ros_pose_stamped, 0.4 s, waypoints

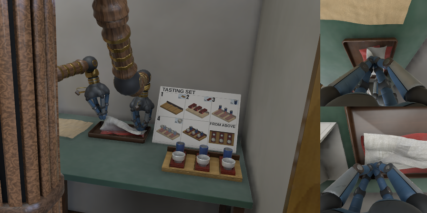R 753 -226 28, 0 0 -100, 71 70 0, 0, tips 0 -8 179, 11 0 180, 0 7 181, -11 -1 180. L 705 -22 90, 0 -26 -97, 71 68 -18, 0, tips 0 9 181, 9 0 183, 2 -11 184, -10 1 184. Base. Camera -776 -558 617, 95 14 -28, 17 -98 6
right_pose: {position: {x: 0.7534, y: -0.2259, z: 0.0283}, orientation: {x: 0.385, y: 0.923, z: 0.001, w: 0.000}}
right_gripper: {position: 0.0000}
right_thumb: {thumb_x: 0.0000, thumb_y: -0.0080, thumb_z: 0.1793}
right_index: {index_x: 0.0106, index_y: -0.0002, index_z: 0.1803}
right_middle: {middle_x: -0.0001, middle_y: 0.0073, middle_z: 0.1807}
right_ring: {ring_x: -0.0107, ring_y: -0.0005, ring_z: 0.1802}
left_pose: {position: {x: 0.7050, y: -0.0224, z: 0.0900}, orientation: {x: 0.379, y: 0.916, z: -0.119, w: 0.052}}
left_gripper: {position: 0.0004}
left_thumb: {thumb_x: 0.0000, thumb_y: 0.0092, thumb_z: 0.1809}
left_index: {index_x: 0.0090, index_y: -0.0001, index_z: 0.1833}
left_middle: {middle_x: 0.0018, middle_y: -0.0108, middle_z: 0.1840}
left_ring: {ring_x: -0.0099, ring_y: 0.0010, ring_z: 0.1837}
base: {forward: 0.0000, left: 0.0000, turn_left: 0.000}

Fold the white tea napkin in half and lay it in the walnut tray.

right_pose: {position: {x: 0.7528, y: -0.2261, z: 0.0263}, orientation: {x: 0.385, y: 0.923, z: 0.000, w: -0.001}}
right_thumb: {thumb_x: 0.0000, thumb_y: 0.0217, thumb_z: 0.1585}
right_index: {index_x: -0.0319, index_y: 0.0001, index_z: 0.1455}
right_middle: {middle_x: -0.0002, middle_y: -0.0355, middle_z: 0.1465}
right_ring: {ring_x: 0.0315, ring_y: -0.0001, ring_z: 0.1464}
left_pose: {position: {x: 0.7369, y: -0.0189, z: 0.0874}, orientation: {x: 0.379, y: 0.916, z: -0.119, w: 0.053}}
left_gripper: {position: 0.0000}
left_thumb: {thumb_x: 0.0000, thumb_y: -0.0235, thumb_z: 0.1570}
left_index: {index_x: -0.0415, index_y: -0.0004, index_z: 0.1456}
left_middle: {middle_x: -0.0002, middle_y: 0.0413, middle_z: 0.1460}
left_ring: {ring_x: 0.0413, ring_y: 0.0001, ring_z: 0.1454}
base: {forward: -0.0001, left: 0.0000, turn_left: 0.000}
